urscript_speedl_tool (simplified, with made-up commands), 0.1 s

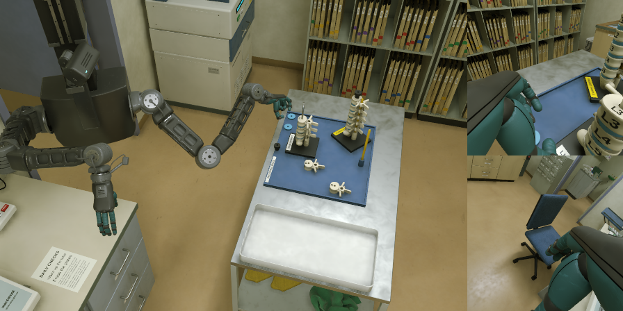R -423 1278 939, 3 100 -2, 9 -3 -100, 96, tips 15 -12 123, 21 106 124, 4 106 125, -13 107 122. L 214 1462 1645, 45 84 -31, -58 0 -81, 28, tips 16 -17 108, 16 -77 109, 6 -44 74, -10 -40 65. Base. Camera 1604, -1 72 69, 100 2 0

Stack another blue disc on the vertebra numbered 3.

right: speedl(in_tool([0.000, 0.000, 0.000, 0.00, 0.00, 0.00]), a=5)
right: rq_move(0)
right: set_thumb([0.000, 0.000, 0.000])
right: set_index([0.000, 0.000, 0.000])
right: set_middle([0.000, 0.000, 0.000])
right: set_ring([0.000, 0.000, 0.000])
left: speedl(in_tool([-0.064, -0.056, 0.044, -0.31, -0.09, 0.54]), a=5)
left: rq_move(193)
left: set_thumb([0.004, -0.035, -0.012])
left: set_index([0.009, 0.036, -0.016])
left: set_middle([0.000, 0.000, -0.023])
left: set_ring([0.000, 0.003, -0.017])
set_base([0.000, 0.000, 0.00])
